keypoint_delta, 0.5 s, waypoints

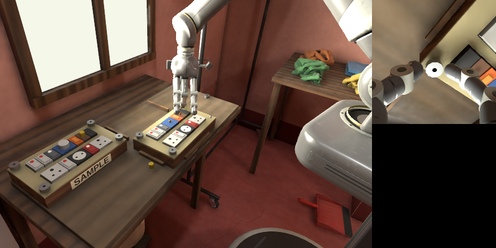R 17 473 853, -1 99 -10, 9 -10 -99, 28, tips 0 -27 176, 30 122 159, 0 25 178, -30 124 158. Camera 566, 4 57 82, 100 -7 0

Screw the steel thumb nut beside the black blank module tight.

R500500500502498489498501511t500507500i500502498m500496500r500500500
